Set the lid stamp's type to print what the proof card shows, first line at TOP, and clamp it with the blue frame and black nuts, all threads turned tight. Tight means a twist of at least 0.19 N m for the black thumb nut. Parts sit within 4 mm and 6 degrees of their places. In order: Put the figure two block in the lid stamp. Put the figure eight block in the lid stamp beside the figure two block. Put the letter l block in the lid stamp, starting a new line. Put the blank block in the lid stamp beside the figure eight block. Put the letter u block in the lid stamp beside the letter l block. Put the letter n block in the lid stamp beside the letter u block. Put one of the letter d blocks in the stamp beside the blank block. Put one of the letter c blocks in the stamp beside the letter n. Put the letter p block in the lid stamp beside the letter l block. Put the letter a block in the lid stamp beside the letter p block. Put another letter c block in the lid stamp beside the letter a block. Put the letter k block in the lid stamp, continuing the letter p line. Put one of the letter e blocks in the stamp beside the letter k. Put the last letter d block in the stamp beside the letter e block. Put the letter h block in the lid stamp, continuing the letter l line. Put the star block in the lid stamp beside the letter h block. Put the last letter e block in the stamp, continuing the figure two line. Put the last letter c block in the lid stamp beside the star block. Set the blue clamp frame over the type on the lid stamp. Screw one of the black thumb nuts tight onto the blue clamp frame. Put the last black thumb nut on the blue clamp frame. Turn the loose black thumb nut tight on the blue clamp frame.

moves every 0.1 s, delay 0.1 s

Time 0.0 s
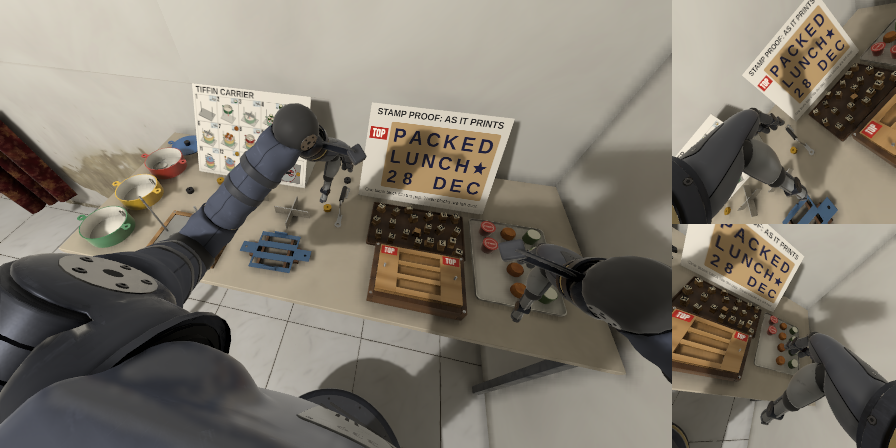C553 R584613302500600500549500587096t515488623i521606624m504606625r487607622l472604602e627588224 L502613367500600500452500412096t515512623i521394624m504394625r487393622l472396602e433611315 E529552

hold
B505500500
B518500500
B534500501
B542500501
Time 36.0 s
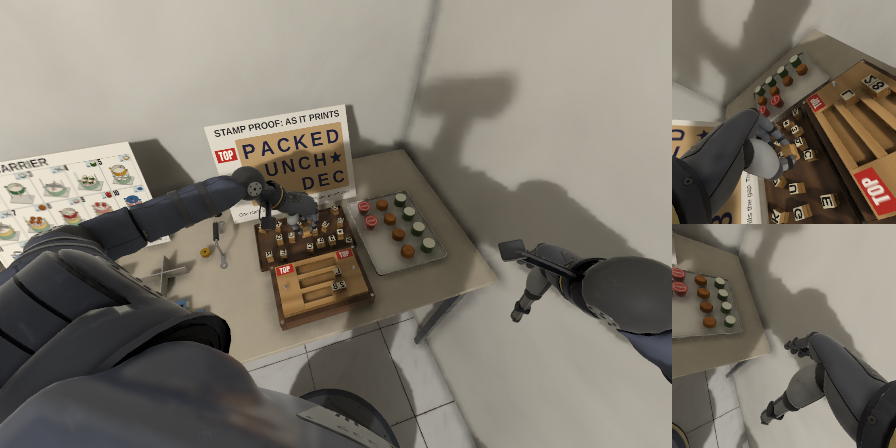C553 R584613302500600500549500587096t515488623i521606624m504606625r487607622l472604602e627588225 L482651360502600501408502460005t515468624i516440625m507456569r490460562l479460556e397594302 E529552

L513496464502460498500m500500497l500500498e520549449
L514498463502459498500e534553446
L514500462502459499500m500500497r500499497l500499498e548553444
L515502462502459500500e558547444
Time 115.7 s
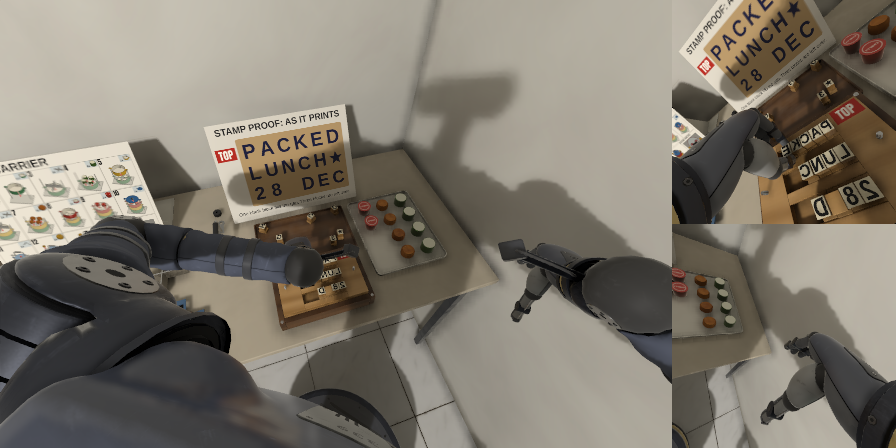C553 R584613302500600500549500587096t515488623i521606624m504606625r487607622l472604602e627588224 L482659337500600502532502405006t515468624i516440625m507455562r490458556l478459551e411598314 E529552

hold
L500500500t501491497i501509497
Lt500497499i500503499
L500499500t500501500i500499500
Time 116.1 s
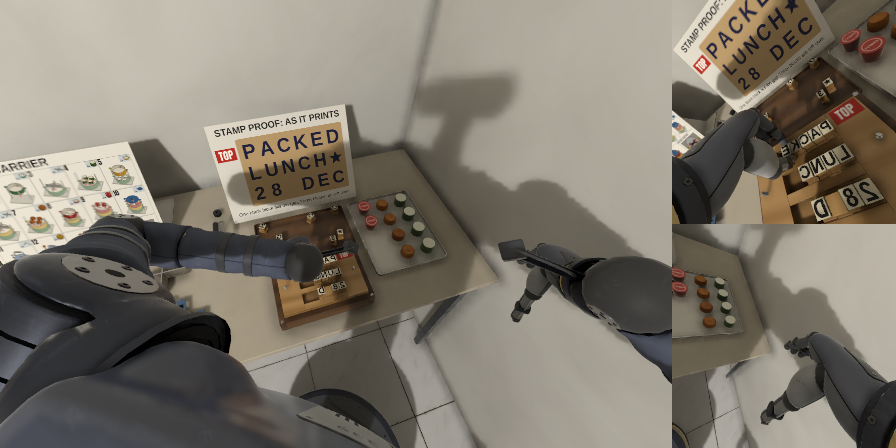C553 R584613302500600500549500587096t515488623i521606624m504606625r487607622l472604602e627588225 L482659338500600500532500405006t515468624i516440625m507455562r490458556l478459551e411598314 E529552

Lt500502500i500498500
L500498500t500503500i500497500
L500496500t500503500i500497500
L501488504m500500501r500500501l500500501
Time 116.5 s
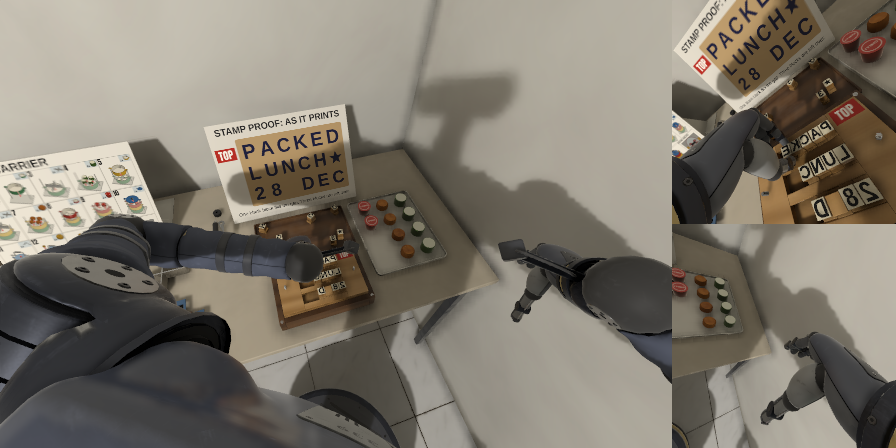C553 R584613302500600500549500587096t515488623i521606624m504606625r487607622l472604602e627588224 L482659338500600500532500405009t514470624i516437625m507455562r490458556l478459551e411598314 E529552

L503481511500498500500m500501505r500501502
L510482531500495500500m500501506r500502506l501502505e512495513
L516488552500492500500t501500500m500503506r500501504l500501503e523499518
L520494563500490500500m499502505l501503504e530503519
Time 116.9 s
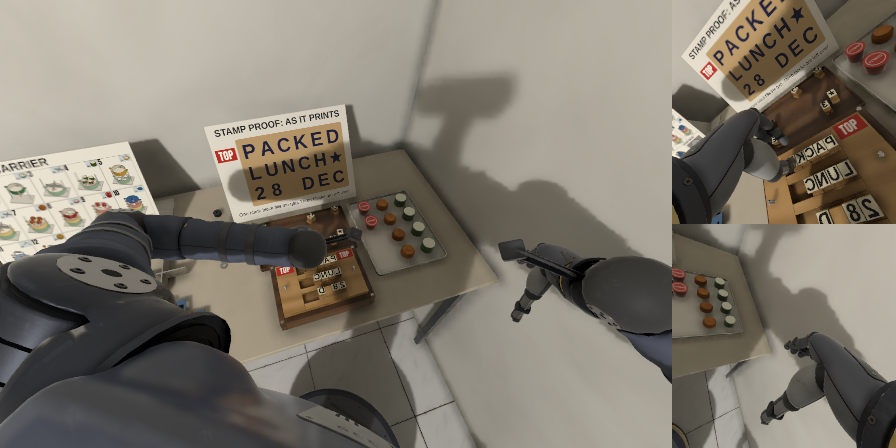C553 R584613302500600500549500587096t515488623i521606624m504606625r487607622l472604602e627588225 L484653344500600500535500406012t514472624i516435626m507456567r490459559l478459553e413596318 E529552

L520498564500489500500m499501504r500500502l501502503e535505517
L520500563500489500500i499500500l501501503e538503517
L519503562501490500500m500500502r500500502e542502516
L519510562501490500500m500499502r500500502e546502514
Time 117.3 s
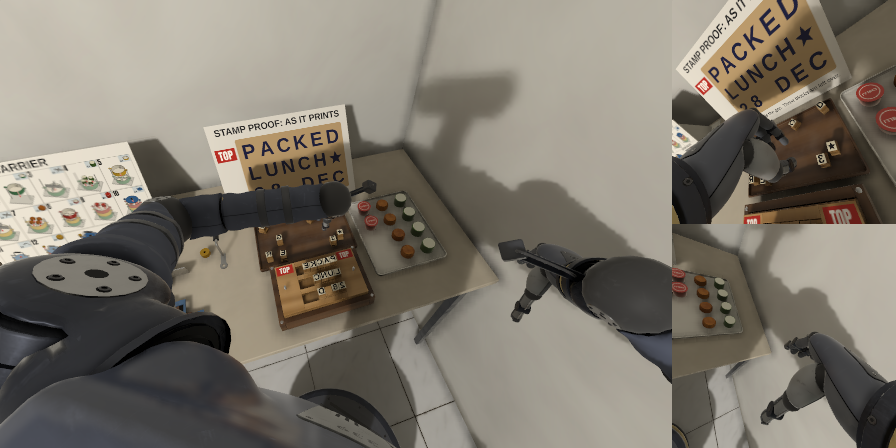C553 R584613302500600500549500587096t515488623i521606624m504606625r487607622l472604602e627588224 L492652371500600499550499413011t515472624i515435626m506458572r490460563l479462558e428598325 E529552

L518516559501491500500r500500502l500499501e549501512
L513524544501493500500r500500502e542502507
L508527527501496500500m500499501
L503519511501498500500
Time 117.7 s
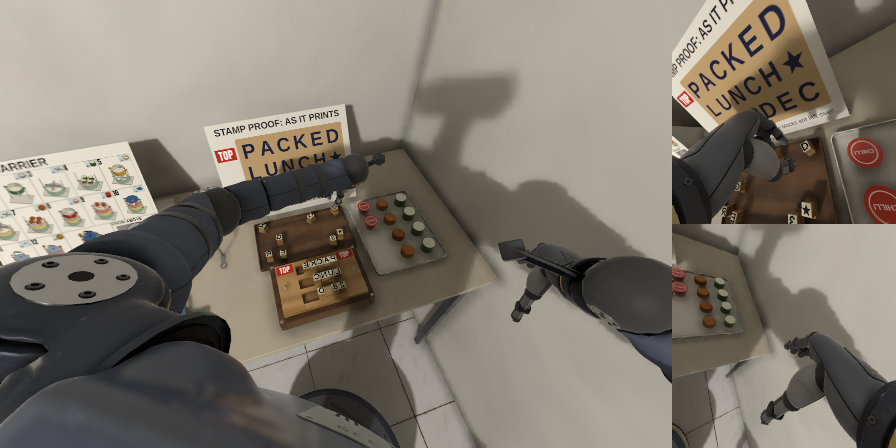C553 R584613302500600500549500587096t515488623i521606624m504606625r487607622l472604602e626588224 L499658395500600499560499420012t515472624i515434626m506457573r490459565l479461559e447598330 E529552

L500507502
hold
hold
L500509500501500500500
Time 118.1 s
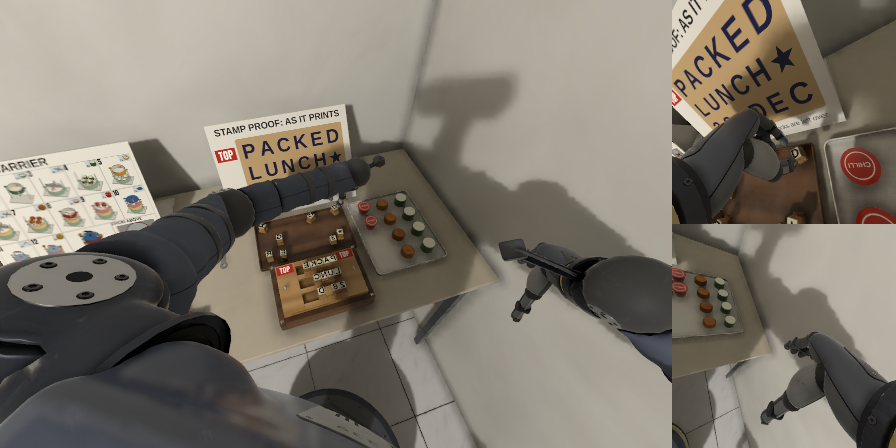C553 R584613302500600500549500587096t515488623i521606624m504606625r487607622l472604602e627588225 L500662398500600499562500421012t515472624i515434626m506456574r490459566l479461559e452599331 E529552

L500517501
L500518500
L500513500
L499508500
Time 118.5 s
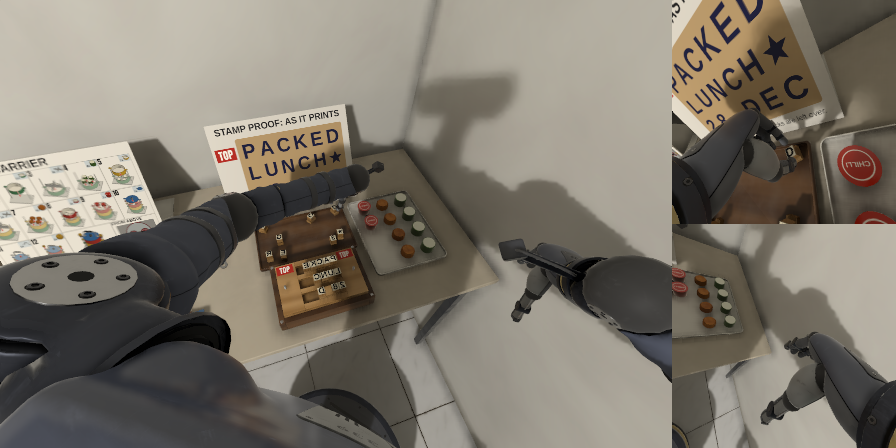C553 R584613302500600500549500587096t515488623i521606624m504606625r487607622l472604602e627588225 L500668398500600500562500421012t515472624i515434626m506456574r490459566l479461559e454600329 E529552

L500504500
L500502500
hold
hold
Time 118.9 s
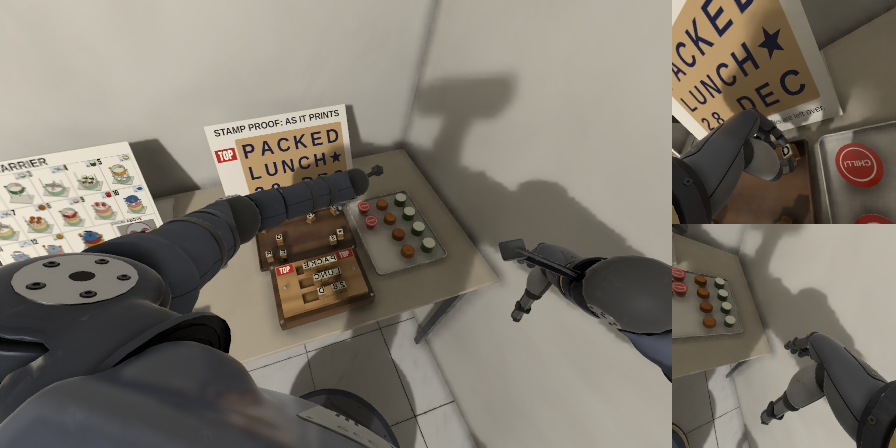C553 R584613302500600500549500587096t515488623i521606624m504606625r487607622l472604602e627588225 L500670398500600500562500421012t515472624i515434626m506456574r490459566l479461559e455601329 E529552

hold
L500500499t500495500i501506500
L500501499
Lt500495500i501506500
L500498500t500499499i500502499
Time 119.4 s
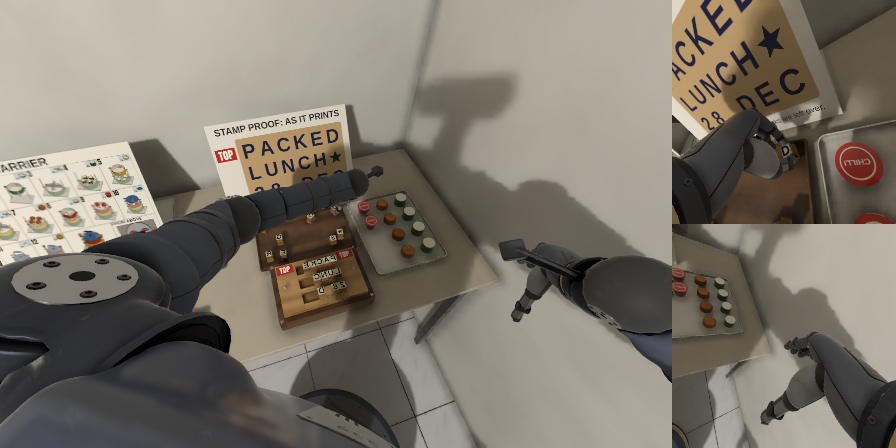C553 R584613302500600500549500587096t515488623i521606624m504606625r487607622l472604602e627588225 L500671398500600500562500421007t515469625i516438626m506456574r490459566l479461559e455601329 E529552

L500490500t500495498i501506498m500500499r500500499
L499479500500501500500t501490497i502510497m500500497r500500497l500500497
L498463494500510500500t501488497i502511497l501500497
L495453487501521500500m500500497r500500497e455484505
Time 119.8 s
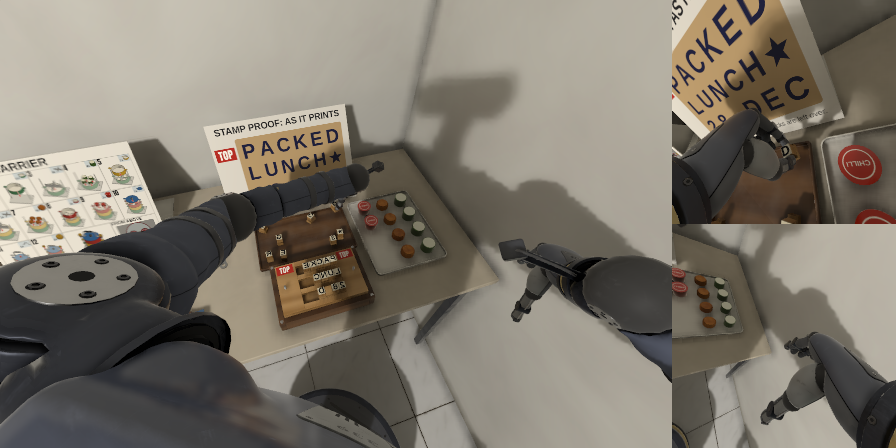C553 R584613302500600500549500587096t515488623i521606624m504606625r487607622l472604602e627588224 L500664397500600500560500420005t515468624i516440625m506456572r490459564l478461558e453600329 E529552

L491461480501532500500i501511496m500500497r500500497l501499498e444481501
L490475476501539501500m500500497l501499498e441481495
L490487473501542501500m500500497r500500497l500500498e443480490
L490492473501543500500m500500497l500500498
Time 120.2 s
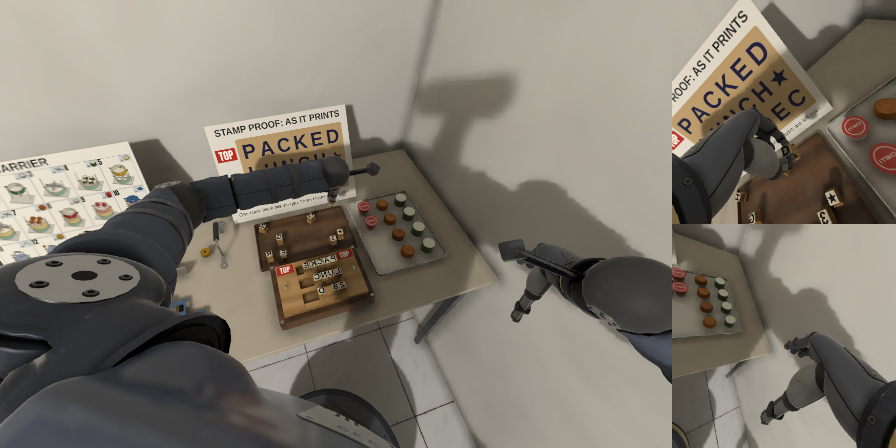C553 R584613302500600500549500587096t515488623i521606624m504606625r487607622l472604602e627588225 L497650389499600503516503401005t515468624i516440625m506456569r490459561l479460555e431593330 E529552

L490496473501543499500m500500497r500499497l500500498
L490498474501543499500
L490499474501543499500m500500497r500499498l500499498
L490500474500542499500
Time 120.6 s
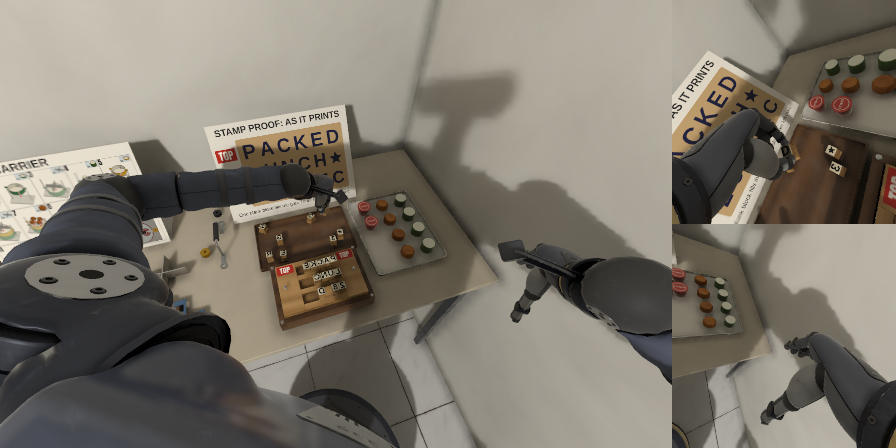C553 R584613302500600500549500587096t515488623i521606624m504606625r487607622l472604602e627588224 L493648378501600504454504411005t515468624i516440625m506456566r490459558l479460553e410584324 E529552

L491500477500537499500e480472495
L493500481500532498500m500499498r500499499l500499499e487476498
L493500483500530498500
L493500484501529499500
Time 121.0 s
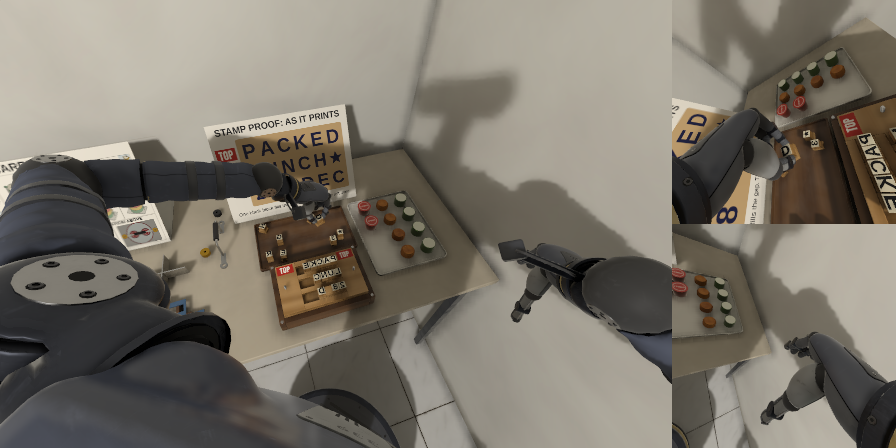C553 R584613302500600500549500587096t515488623i521606624m504606625r487607622l472604602e627588224 L490648368504600503416505446006t515468624i516440625m507455563r490458556l478459551e401573321 E529552

L493500485501527499500
L493500485500528499500
L492501482499532499500
L492500479500536498500
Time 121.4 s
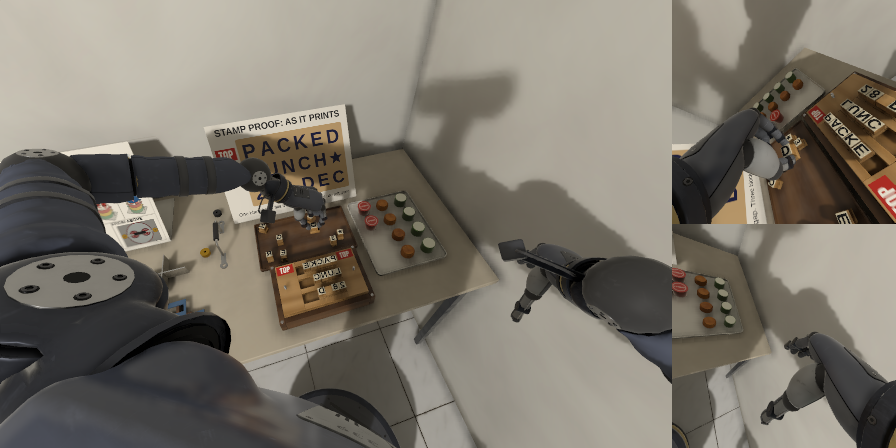C553 R584613302500600500549500587096t515488623i521606624m504606625r487607622l472604602e627588225 L486648360506600501401506492006t515468624i516440625m507455562r490458556l478458551e399570320 E529552

L492500476500540498500
L492501475499542498500
L492501475499543498500
L491502475499543499500
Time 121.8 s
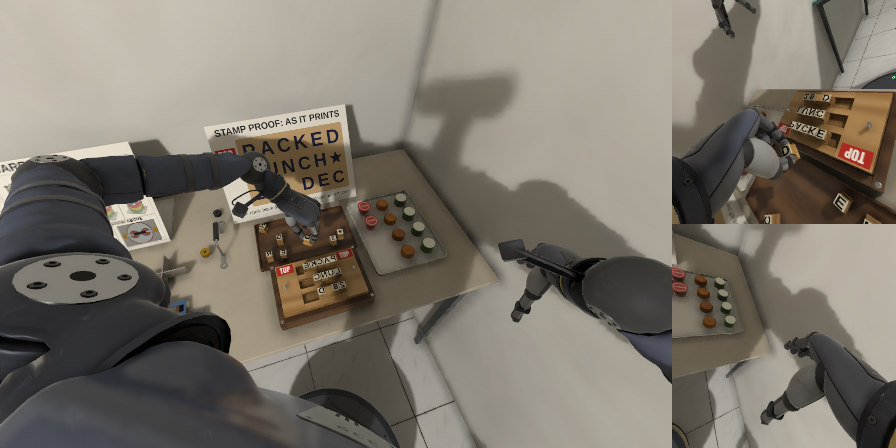C553 R584613302500600500549500587096t515488623i521606624m504606625r487607622l472604602e627588225 L483648351509600496410510542006t515468624i516440625m507455562r490458556l478458551e401573321 E529552

L491503475499543500500
L491504475499542500500
L493505479499536500500
L494507484499528500500
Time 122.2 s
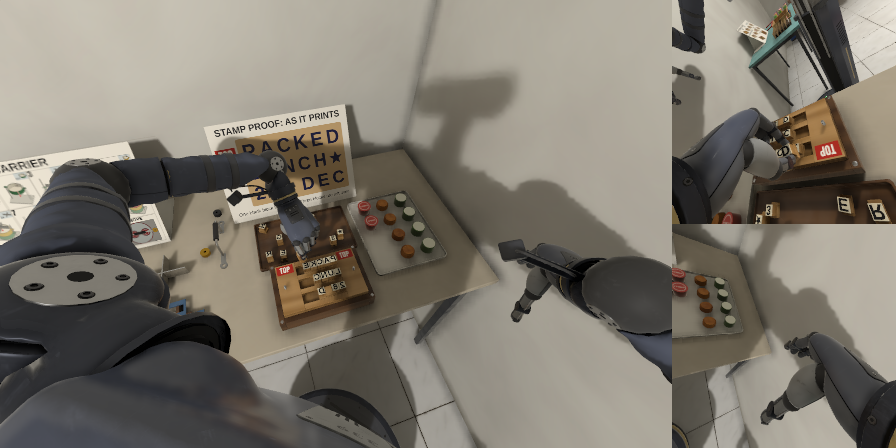C553 R584613302500600500549500587096t515488623i521606624m504606625r487607622l472604602e627588224 L479650340506599490451512587006t515468624i516440625m507455562r490458556l478458551e408577324 E529552

L496506491499517501500
L498503497500507501500
hold
hold
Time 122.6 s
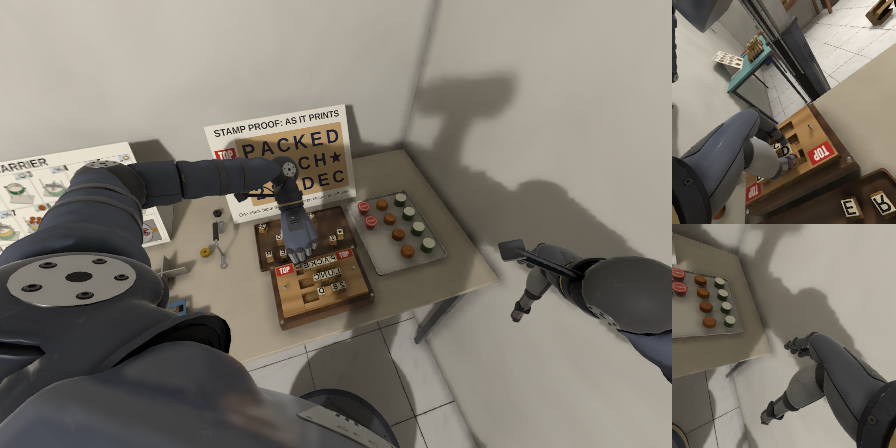C553 R584613302500600500549500587096t515488623i521606624m504606625r487607622l472604602e627588224 L478651336504599488470512595006t515468624i516440625m507455562r490458556l478458551e412580326 E529552

L501506499500498500500e501499501
L502512498
L501514499500498500500
L500513500
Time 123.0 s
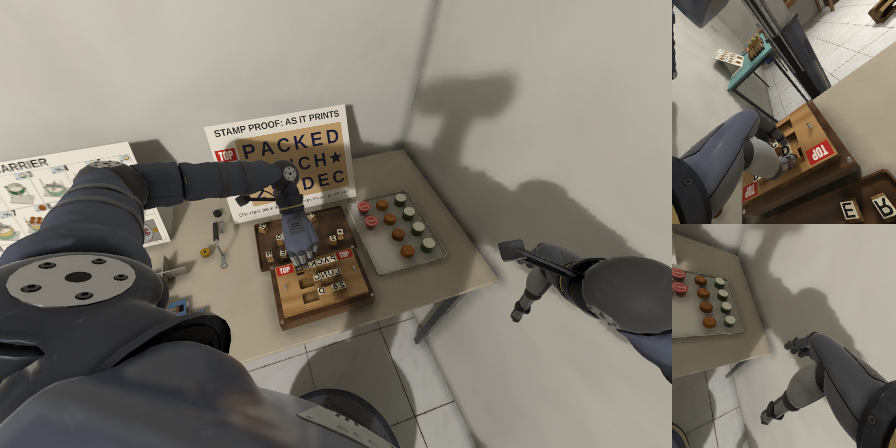C553 R584613302500600500549500587096t515488623i521606624m504606625r487607622l472604602e627588225 L478655336504599488469512594006t515468624i516440625m507455562r490458556l478458551e412580327 E529552

L499508501t502488497r499499499
L500504501501500501500
L500503500504500501500
L501504498506500502500
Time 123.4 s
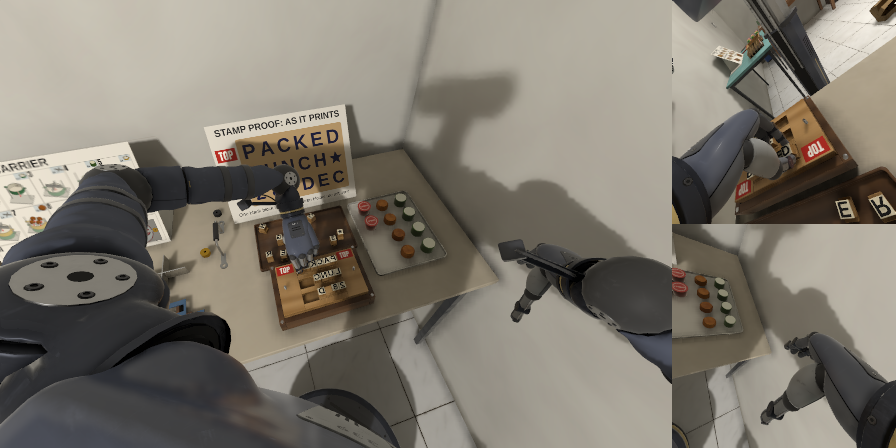C553 R584613302500600500549500587096t515488623i521606624m504606625r487607622l472604602e627588224 L478658336503599490468511594006t516468624i516440625m507455562r490457556l478458551e413582327 E529552

L501505496507500503500
L501505497507500502500
L500503498505500501500
hold
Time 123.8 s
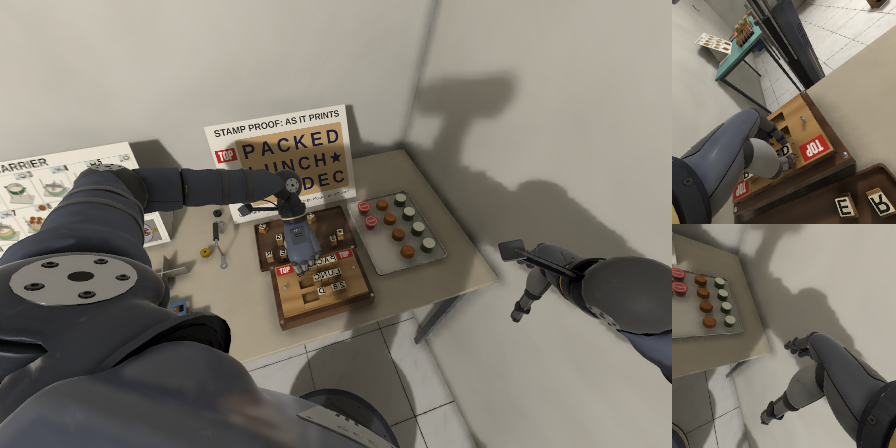C553 R584613302500600500549500587096t515488623i521606624m504606625r487607622l472604602e627588224 L478660336500600499468501595006t516468624i516440625m507455562r489457556l478458551e412581326 E529552

hold
L500500500t501491498i501508498
Lt500497499i500503499
Lt500501500i500499500
L500499499t500502500i500498500
L500498500t500503500i500497500
